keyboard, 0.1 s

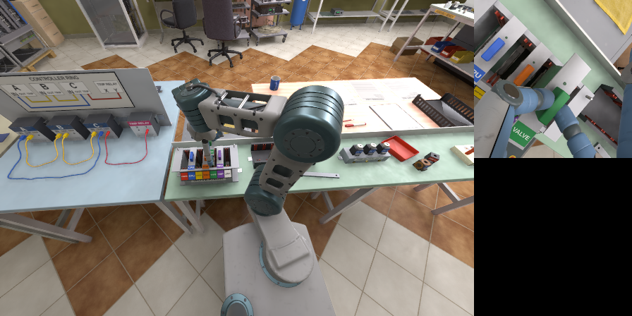R -109 484 450, 0 93 36, 100 -3 7, 5, tips 0 -11 156, 109 0 150, 0 13 156, -97 0 156. Base. Camera 738, 0 81 59, 100 0 0

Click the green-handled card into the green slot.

> f19 x5
